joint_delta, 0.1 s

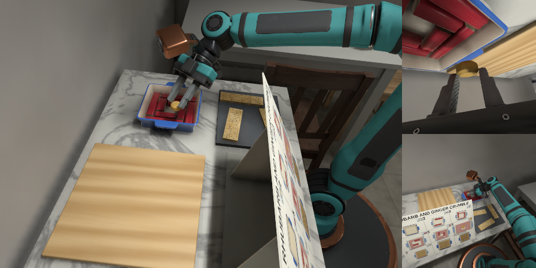R joints 13 -13 118 51 66 -90, 591 37 97, 39 64 -67, -85 53 1, 31. Base. Camera 466 681 606, 5 -72 -69, -99 -15 7

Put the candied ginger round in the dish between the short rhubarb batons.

R536512497498464517494 B500500500
